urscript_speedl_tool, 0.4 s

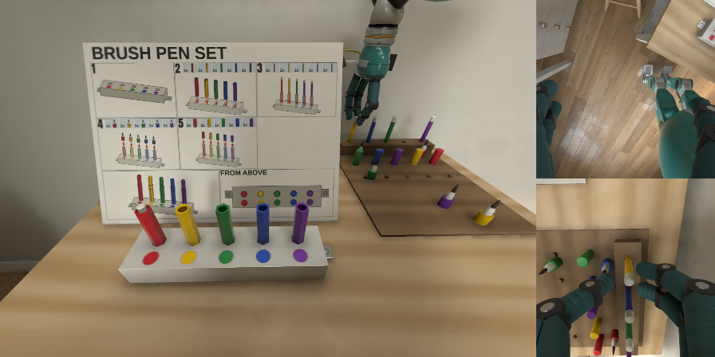R 224 167 488, -1 100 0, -6 0 100, 21, tips 0 -19 145, 12 18 146, -12 19 146. L -410 -140 -45, 0 100 0, 91 -1 41, 126, tips 0 75 145, 12 -74 147, -12 -74 147. Base. Head -24 37. Camera 278, 0 60 80, 100 0 0

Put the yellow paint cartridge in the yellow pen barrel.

speedl(in_tool([0.000, 0.000, 0.004, 0.00, 0.00, 0.00]), a=5) # right
rq_move(213) # right
set_thumb([0.000, 0.000, 0.000]) # right
set_index([0.000, 0.000, 0.000]) # right
set_middle([0.000, 0.000, 0.000]) # right
speedl(in_tool([0.000, 0.000, 0.000, 0.00, 0.00, 0.00]), a=5) # left
rq_move(0) # left
set_thumb([0.000, 0.000, 0.000]) # left
set_index([0.000, 0.000, 0.000]) # left
set_middle([0.000, 0.000, 0.000]) # left
set_base([0.000, 0.000, 0.000])
set_head([0.00, 0.00])
